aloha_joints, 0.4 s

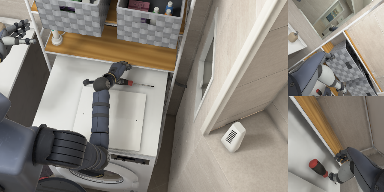R joints 13 11 -10 91 -22 -51 12, 640 -317 85, 30 -41 -86, 95 3 31, 47, tips 15 16 124, 21 78 125, 4 78 125, -12 79 122, -27 81 109. L joints 49 23 -45 145 5 -92 144, 489 -7 510, 55 -83 -4, -81 -55 20, 96, tips 15 12 123, 21 -106 124, 4 -106 125, -13 -107 122, -28 -104 102. Torso joints 863. Camera -220 -476 1442, 49 3 -87, 15 -99 6
[0.858, 0.402, -0.779, 2.535, 0.084, -1.604, 2.518, 1.00, 0.015, 0.012, 0.123, 0.021, -0.106, 0.124, 0.004, -0.106, 0.125, -0.013, -0.107, 0.122, -0.028, -0.104, 0.102, 0.229, 0.190, -0.168, 1.596, -0.393, -0.894, 0.211, 0.49, 0.015, 0.016, 0.124, 0.021, 0.078, 0.125, 0.004, 0.078, 0.125, -0.012, 0.079, 0.122, -0.027, 0.081, 0.109, 0.863]

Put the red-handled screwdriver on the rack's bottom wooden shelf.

[0.858, 0.399, -0.782, 2.535, 0.080, -1.605, 2.518, 1.00, 0.015, 0.012, 0.123, 0.021, -0.106, 0.124, 0.004, -0.106, 0.125, -0.013, -0.107, 0.122, -0.028, -0.104, 0.102, 0.231, 0.190, -0.215, 1.432, -0.507, -0.785, 0.387, 0.49, 0.015, 0.016, 0.124, 0.021, 0.078, 0.126, 0.004, 0.078, 0.125, -0.012, 0.079, 0.122, -0.027, 0.080, 0.109, 0.863]
